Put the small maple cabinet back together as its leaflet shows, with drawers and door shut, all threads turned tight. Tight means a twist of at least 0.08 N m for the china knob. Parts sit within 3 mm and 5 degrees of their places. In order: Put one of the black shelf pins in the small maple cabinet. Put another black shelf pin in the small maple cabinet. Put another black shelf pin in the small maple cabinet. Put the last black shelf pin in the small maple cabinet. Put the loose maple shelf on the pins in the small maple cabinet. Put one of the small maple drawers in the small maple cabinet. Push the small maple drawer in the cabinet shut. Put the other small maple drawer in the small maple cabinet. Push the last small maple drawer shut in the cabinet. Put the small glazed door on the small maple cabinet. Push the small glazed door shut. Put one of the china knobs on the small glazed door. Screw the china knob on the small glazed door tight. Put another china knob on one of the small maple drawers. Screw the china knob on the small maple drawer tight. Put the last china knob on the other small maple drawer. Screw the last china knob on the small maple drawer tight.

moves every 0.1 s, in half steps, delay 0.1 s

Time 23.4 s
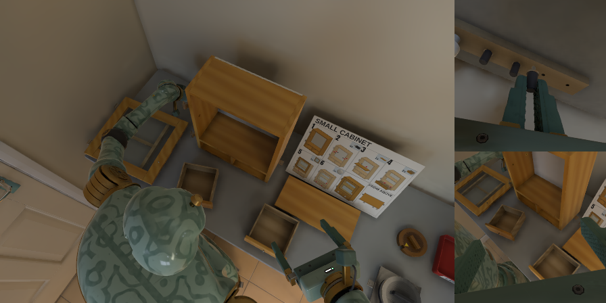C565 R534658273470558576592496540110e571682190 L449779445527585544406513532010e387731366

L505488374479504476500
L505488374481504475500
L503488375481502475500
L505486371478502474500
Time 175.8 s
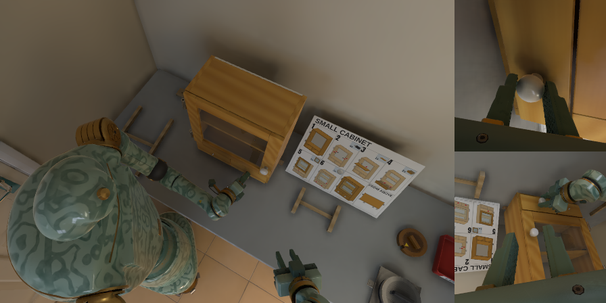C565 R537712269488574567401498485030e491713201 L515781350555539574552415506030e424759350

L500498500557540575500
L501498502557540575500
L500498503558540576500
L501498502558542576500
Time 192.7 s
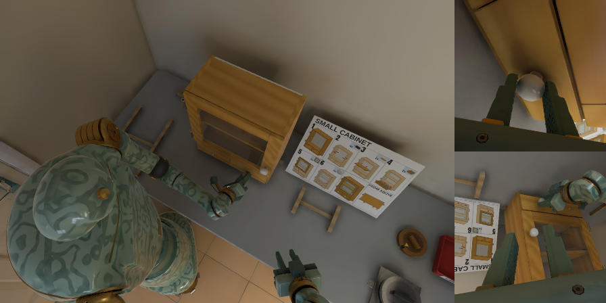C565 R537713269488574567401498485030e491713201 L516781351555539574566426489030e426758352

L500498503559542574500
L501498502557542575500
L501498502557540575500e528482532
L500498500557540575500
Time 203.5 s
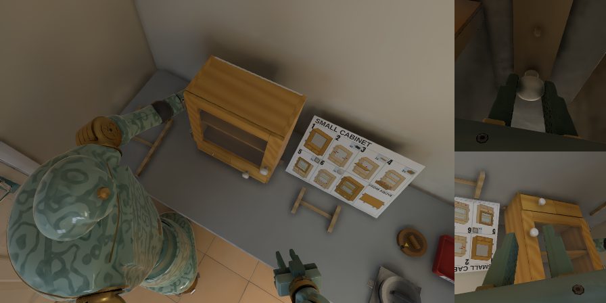C565 R537713269488574567401498485030e491713201 L503787430533590472558504581028e429734401

L490468504
L478472511
L462478520
L447484527500502500500
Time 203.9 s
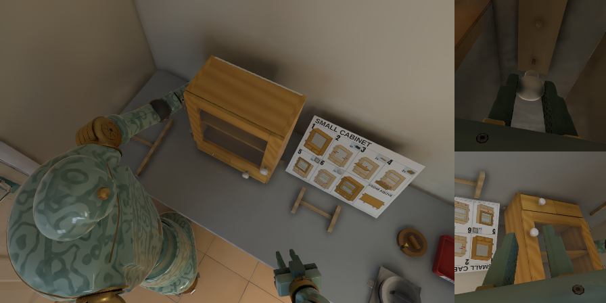C565 R537713269488574567401498485030e491713201 L501781432533590472558504581028e426733402

L428492533504502502500
L411498532511504504500e427514510
L397504518528510510500e403524502
L389506501546516516500e386526493
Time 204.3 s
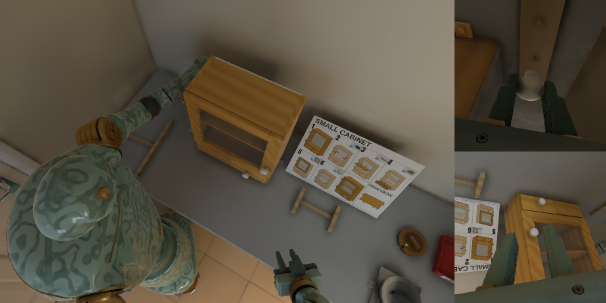C565 R537713269488574567401498485030e491713201 L486779439532592476559501581028e414735406

L392506488554520519500e383522485
L396504487555520521500e394514478
L399502487557520522500e400510470
L403500486557520522500e405506464
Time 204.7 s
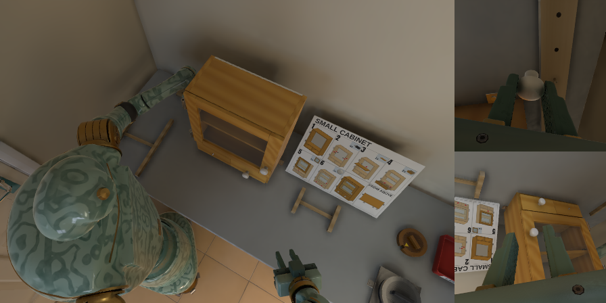C565 R536713269488574567401498485030e491713201 L462780438518598509570481569028e388740402

L407500478557520522500
L416498467555522521500
L432496443555524521500
L449494420554526522500
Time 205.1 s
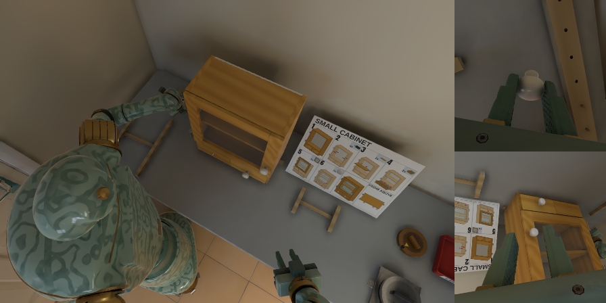C565 R536712269488574567401498485030e491713201 L442779434508588547583468545028e367740394

L463492402554528522500
L473492393551528522500
L491494389545528519500
L512496386540530516500
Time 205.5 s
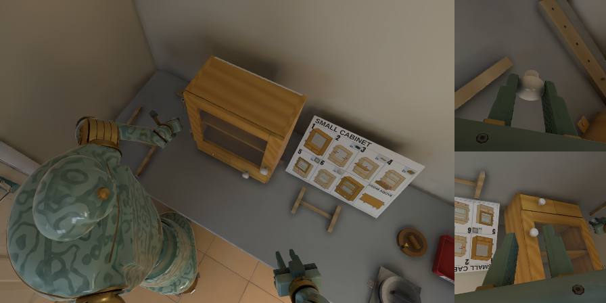C565 R536713269488574567401498485030e491713201 L433776413508564577595471514028e357740385

L544504393529532509500
L572510403515530505500
L590514408507530502500
L597514410504532502500e582542484
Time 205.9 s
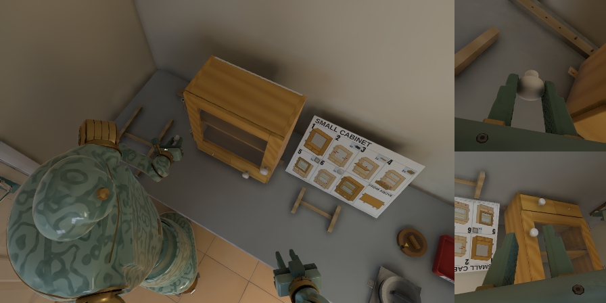C565 R536712269488574567401498485030e491713201 L441777390522547586597478487028e365749376

L594514416501530502500e582534487
L589514420500528500500e579528484
L583512431501526502500
L573510447503522500500
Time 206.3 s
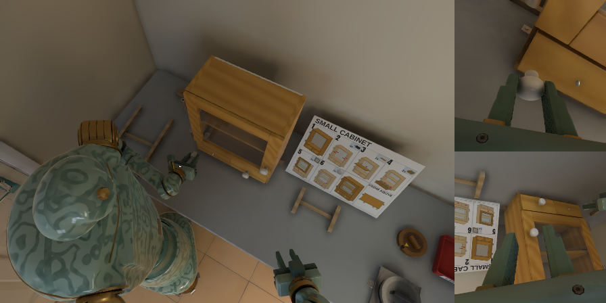C565 R537712269488574567401498485030e491713201 L461779371540545580592479466028e382757372

L555508481500514500500
L539504508500508500500
L522500513
L507500505500502500500
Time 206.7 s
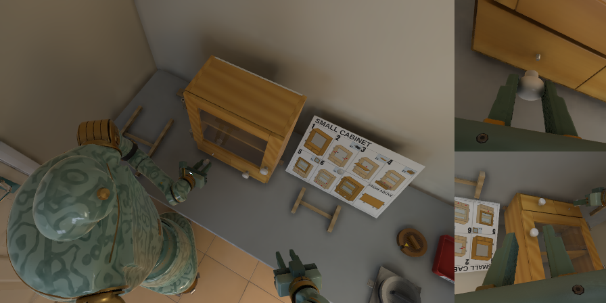C565 R537713269488574567401498485030e491713201 L473781366548544576587479456028e392759372

hold
hold
L505500509500504497500
L509500516500508494500
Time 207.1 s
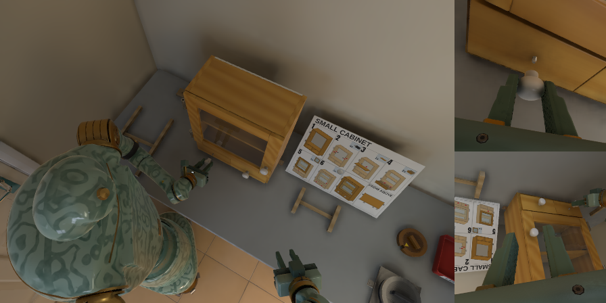C565 R537712269488574567401498485030e491713201 L474781366549544575587479455028e392759373

L509500516502506496500
L507500515
L508500512
L506500510
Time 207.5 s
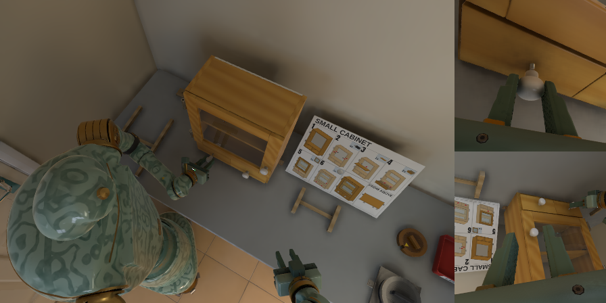C565 R537712269488574567401498485030e491713201 L476781370553542573585477452028e393757378

L504498510
L504498510
hold
hold
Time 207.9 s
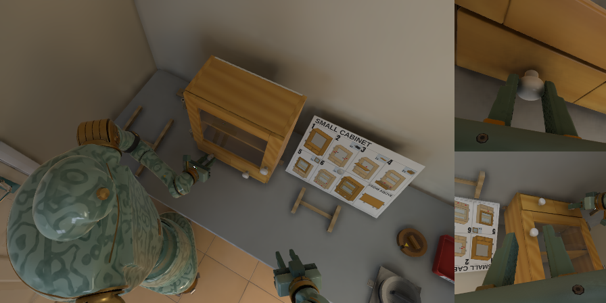C565 R536712269488574567401498485030e491713201 L477781372553542573585478452028e393756379

hold
L500498500522518531509
L501498502547536563500
L501500502554544575500
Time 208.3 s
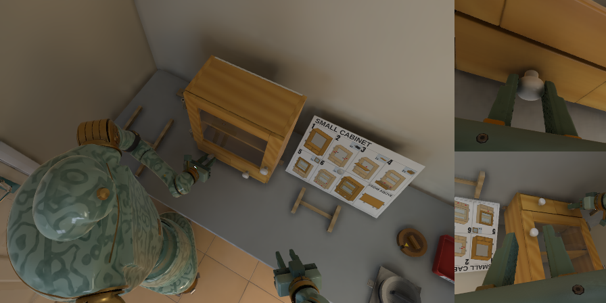C565 R536712269488574567401498485030e491713201 L477781372553543573584489447029e394756380

L501500502556544576500e536482535
L501500502554546578500
L501500502554546578500
L498500501554544578500
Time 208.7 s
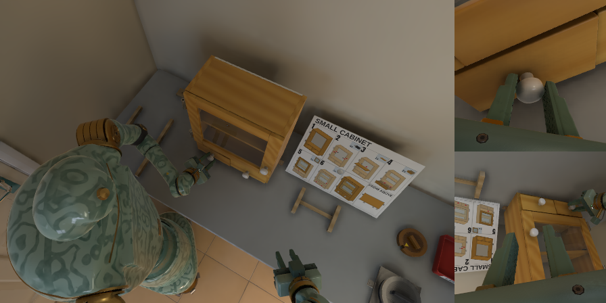C565 R537713269488574567401498485030e491713201 L478781372553542574549555433030e402753387

L498498501554544578500
L500498500553544576500
L498498501553544576500
L498498501556544576500
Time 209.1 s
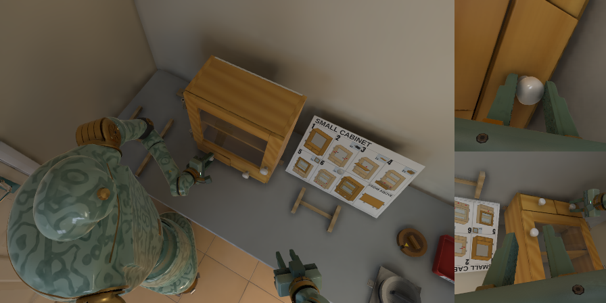C565 R537713269488574567401498485030e491713201 L478781371553543573485590458030e408749392

L500498503556544576500
L501498502554544575500
L501496502554544575500e537478515
L501496502557544575500
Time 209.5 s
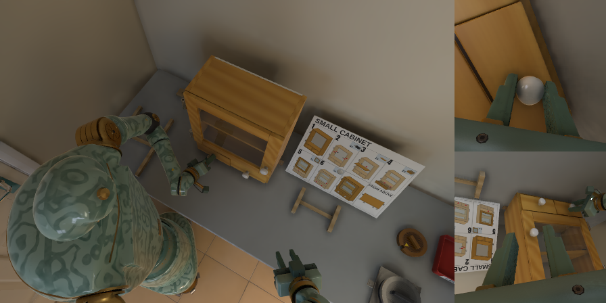C565 R537712269488574567401498485030e491713201 L478782371553543573430571508030e415745395

L501498502552540569500
L500498500531526542500
hold
hold
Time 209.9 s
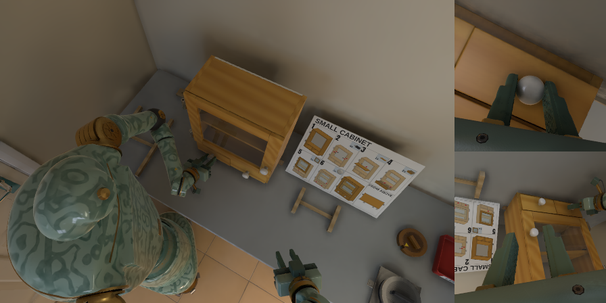C565 R537713269488574567401498485030e491713201 L478782371553542573416524548029e421741397

L500500500500500500500
L500500500496496495512
L500498500475482466500
L499500498455464436500
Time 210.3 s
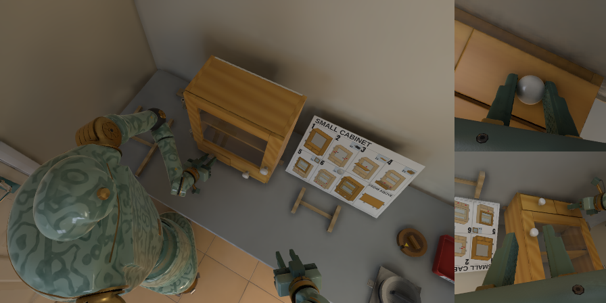C565 R537712269488574567401498485030e491713201 L478782371553543573415524548041e421741397

L497500500446456425500
L499500498445456421500
L499498498445456421500
L498498501445456421500
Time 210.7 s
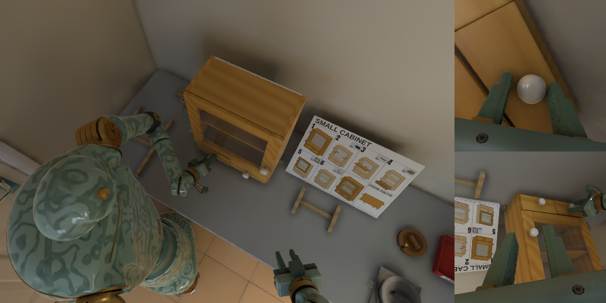C565 R537712269488574567401498485030e491713201 L478782371553543573435576503041e415745395

L498500501445456421500
L499500498445454421500e473516484
L499500498445454421500
L500498500445456421500
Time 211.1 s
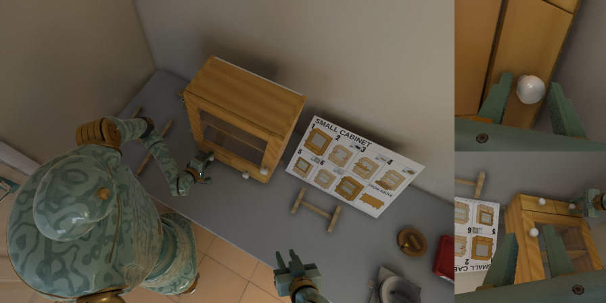C565 R536712269488574567401498485030e491713201 L478781372553543573495588452041e408749391

L500498500445456421500
L498498501445456421500
L497500500445456421500
L499500498445454421500
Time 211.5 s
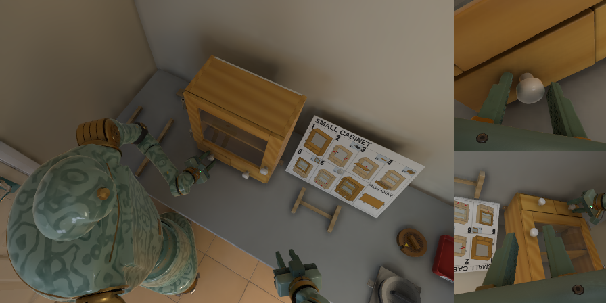C565 R537713269488574567401498485030e491713201 L478781372553543573558545432041e400753386

L500500500446456422500
L500500500445456421500
L499498498445454421500e472512468
L499498498445454421500
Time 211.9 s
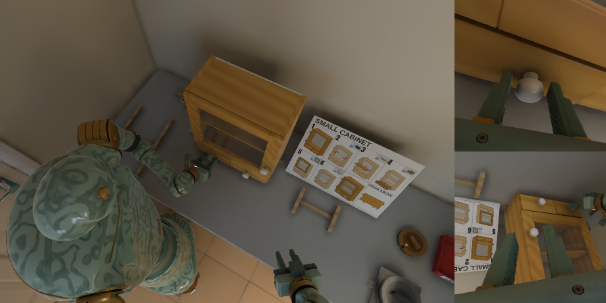C565 R537713269488574567401498485030e491713201 L478781372553542573585474454041e393756379

L500500500443454419500
L498500501445456421500
L497498500445456421500
L499498498445456421500
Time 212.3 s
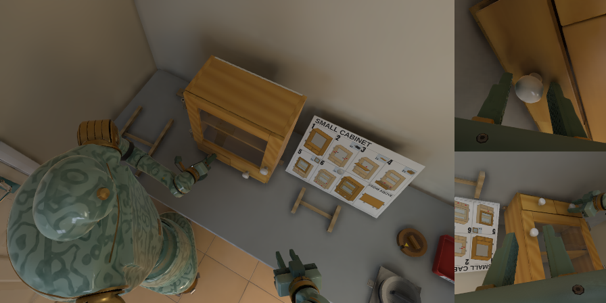C565 R537713269488574567401498485030e491713201 L478781373553542574558419505041e387759370

L499500498445456421500e480506456
L500500500445454421500
L500498500445454421500
L499498498445456421500
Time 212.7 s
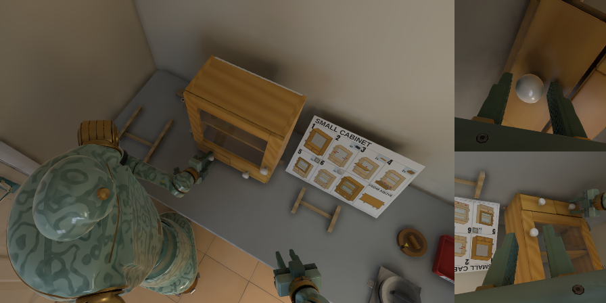C565 R537713269488574567401498485030e491713201 L478781373552542574495415552041e382760360

L499500498445456421500e485500455
L500500500445456421500
L500500500445456421500
L497498500447458427500
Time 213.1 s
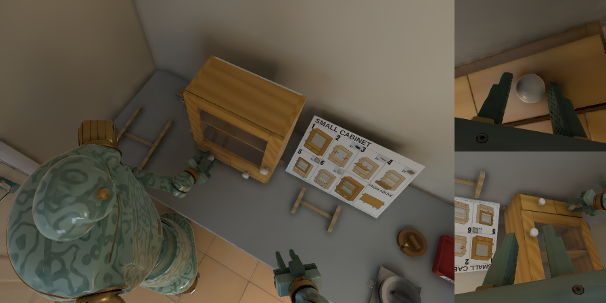C565 R537712269488574567401498485030e491713201 L478781373552542575434464566041e378761348

L497498500468474454500
hold
L500500500499500498500
hold
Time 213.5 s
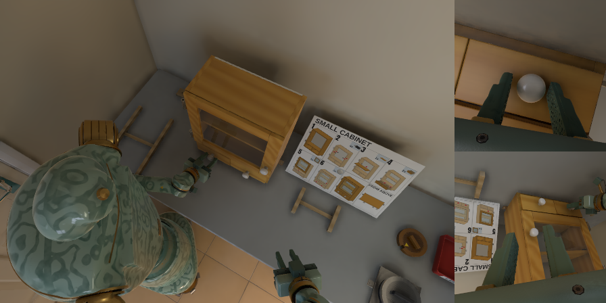C565 R536712269488574567401498485030e491713201 L477781373552542575417506555041e377760341

L500500500505504506486
L500500500525520534500e503504531
L500500500544536563500
L500498500554544578500
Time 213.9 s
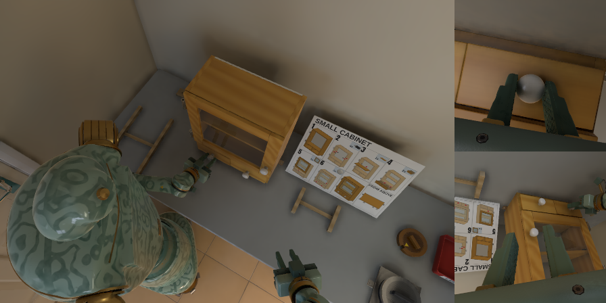C565 R536713269488574567401498485030e491713201 L477781373552542574420493560030e377760343

L500498500555546579500
L500498500555546579496e516500561
L501500502558546579500
L501500502557548581500
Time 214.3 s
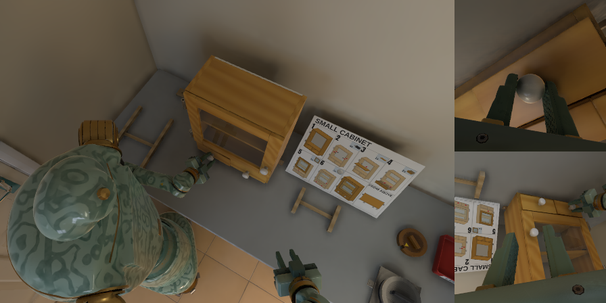C565 R537713269488574567401498485030e491713201 L477781373552542575465431563030e380761355

L501500502555546579500
L501498502555544579500
L498498501555544579500e526492551
L498496501557546578500
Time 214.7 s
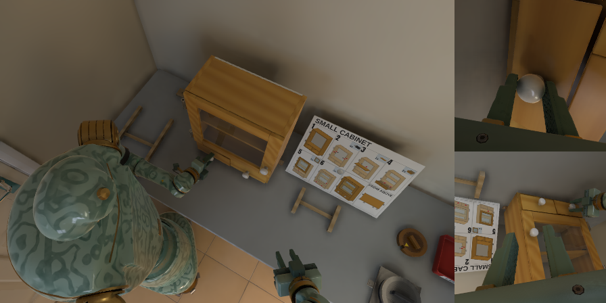C565 R537712269488574567401498485030e491713201 L478781372552542574534410528030e384760365

L501496502558546576500
L501496502560546578500
L501498502557546578500
L501498502557548578500
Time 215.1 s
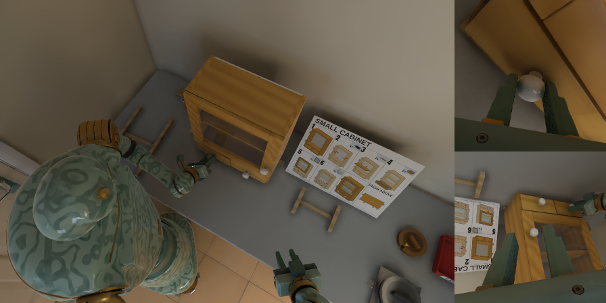C565 R536712269488574567401498485030e491713201 L477781372552543574580446475030e390758375

L501498502557546578500
L501498502555546579500e537482539
L502498499555546579500
L502498499555548579500
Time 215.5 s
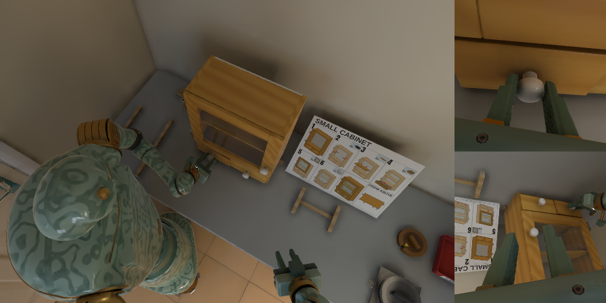C565 R536712269488574567401498485030e491713201 L478781372552542574576515437030e397755383

L502500499554548578500
L502500499555548579500
L502500499554546580500
L500500500554546580500
